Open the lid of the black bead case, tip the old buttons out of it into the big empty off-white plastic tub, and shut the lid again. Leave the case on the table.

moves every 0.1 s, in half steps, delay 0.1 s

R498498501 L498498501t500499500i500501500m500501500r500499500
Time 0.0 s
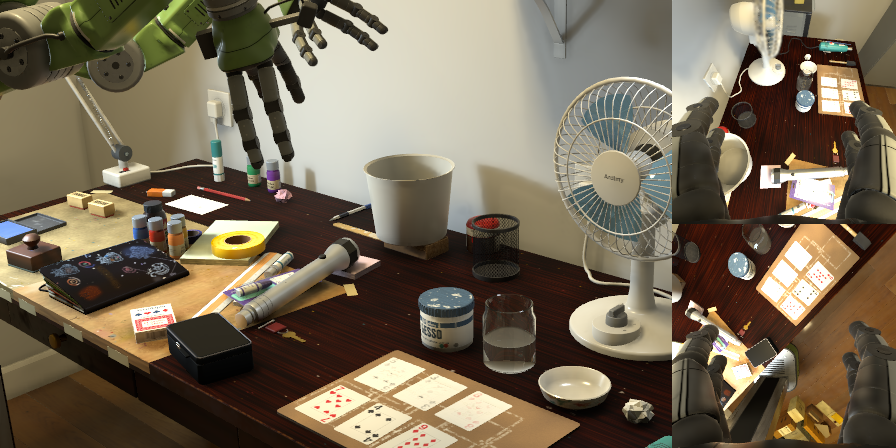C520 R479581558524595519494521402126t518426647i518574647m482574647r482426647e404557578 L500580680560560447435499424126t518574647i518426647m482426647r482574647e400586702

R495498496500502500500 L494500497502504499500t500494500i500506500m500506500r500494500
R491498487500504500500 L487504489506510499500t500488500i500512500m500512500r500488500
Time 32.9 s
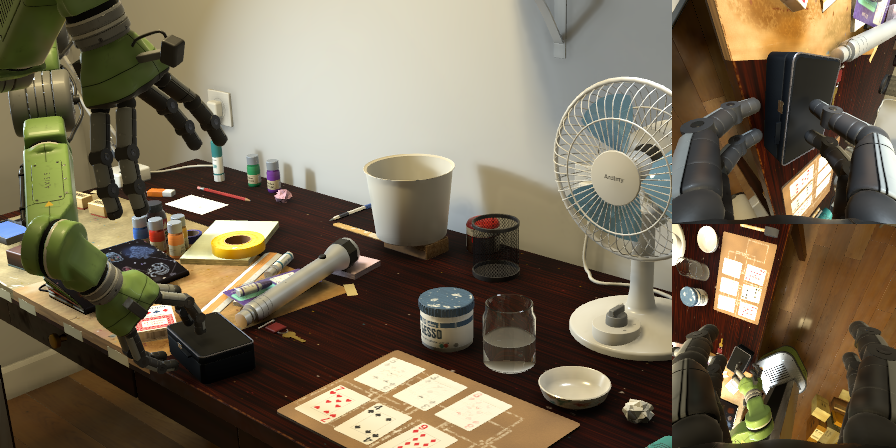C520 R453581515530595508455522413126t518426647i518574647m482574647r482426647e393556565 L432670602550579536563438547057t518537647i518464647m482464647r482536647e382591648

L511420519492500511500t500518500i500482500m500482500r500518500
L519414526495500507500t500512500r500513500
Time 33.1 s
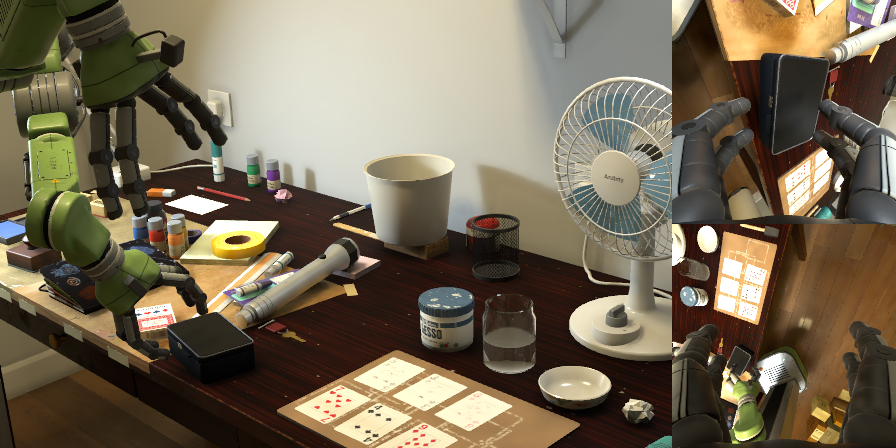C520 R453581516530595508455522413126t518426647i518574647m482574647r482426647e393556565 L433662604546582533566443549080t518549647i518453647m482453647r482547647e382592655

L523416529499498503500
L518434524
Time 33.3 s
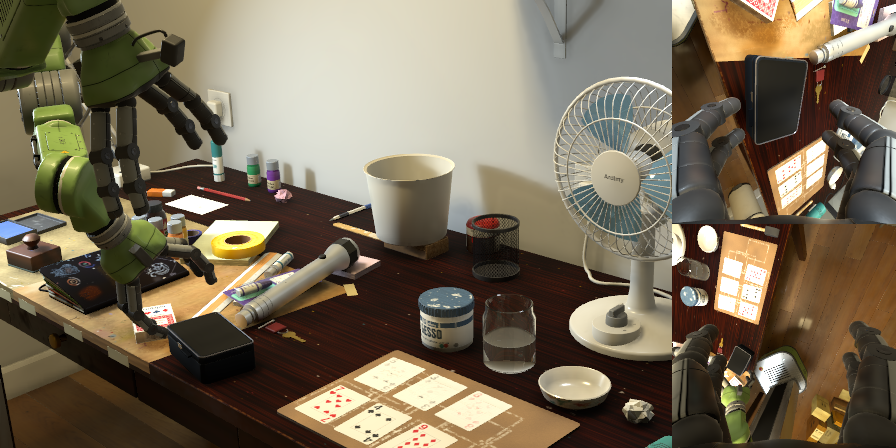C520 R453581516530595508455522413126t518426647i518574647m482574647r482426647e393556565 L436653607545583532567445550091t518554647i518447647m482447647r482553647e382592659

L512456518
L506476510
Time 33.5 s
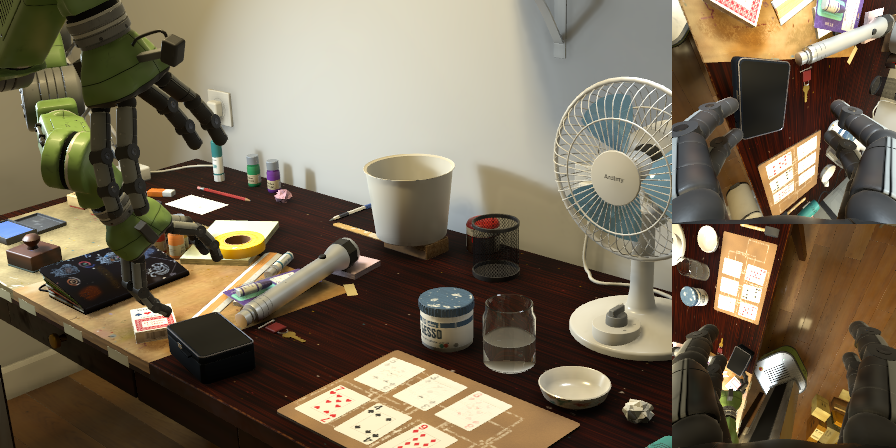C520 R453581516530595508455522413126t518426647i518574647m482574647r482426647e393556565 L437648609545583533567445550092t518554647i518446647m482446647r482554647e382591661

hold
hold
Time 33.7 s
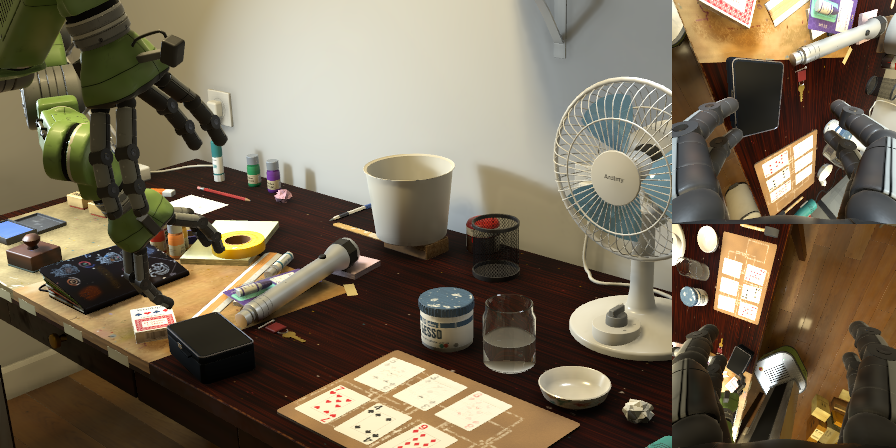C520 R453581516530595508455522413126t518426647i518574647m482574647r482426647e393556565 L437647609545583533567444549092t518554647i518446647m482446647r482554647e382591661

hold
hold
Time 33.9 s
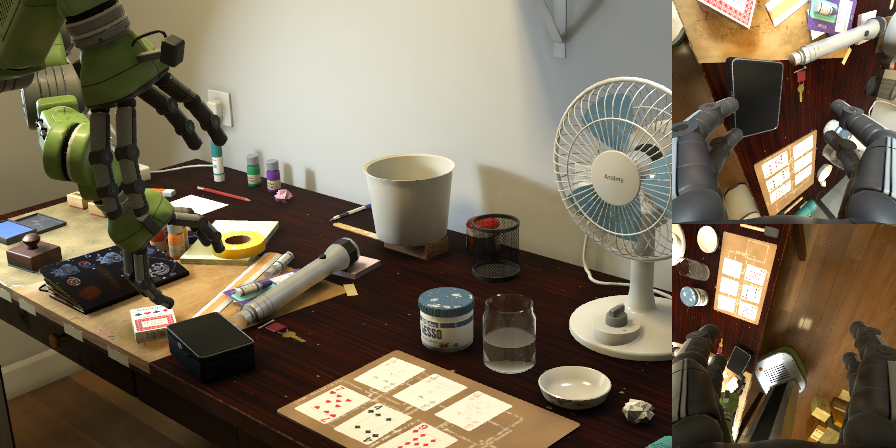C520 R453581516530595508455522413126t518426647i518574647m482574647r482426647e393556565 L437647609545583533567444549092t518554647i518446647m482446647r482554647e382591661

hold
hold
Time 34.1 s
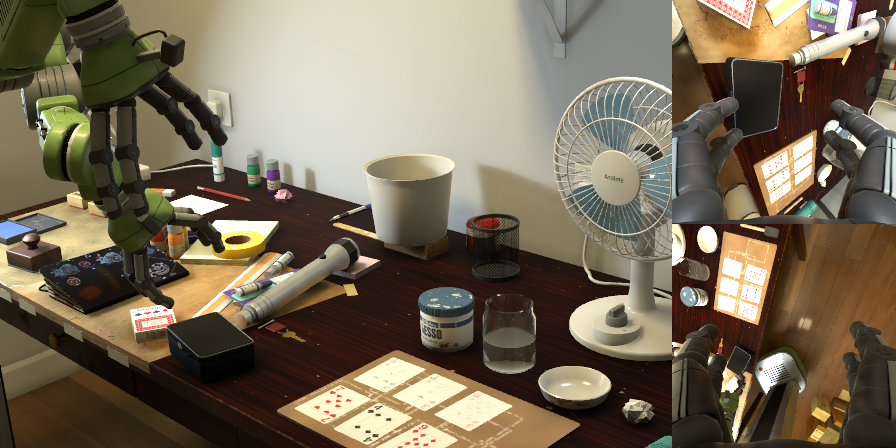C520 R453581516530595508455522413126t518426647i518574647m482574647r482426647e393556565 L437647609545583533567444549092t518554647i518446647m482446647r482554647e382591661

hold
hold
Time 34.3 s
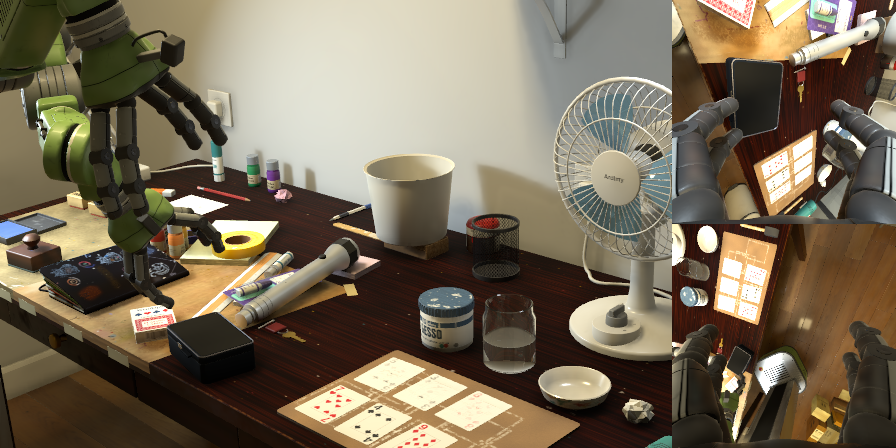C520 R453581516530595508455522413126t518426647i518574647m482574647r482426647e393556565 L437647609545583533567444549092t518554647i518446647m482446647r482554647e382591661

hold
hold
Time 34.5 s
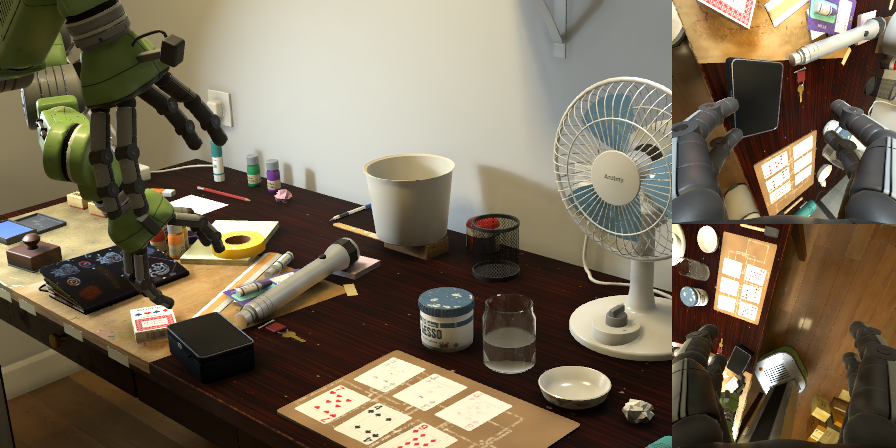C520 R453581516530595508455522413126t518426647i518574647m482574647r482426647e393556565 L437647609545583533567444549092t518554647i518446647m482446647r482554647e382591661

done
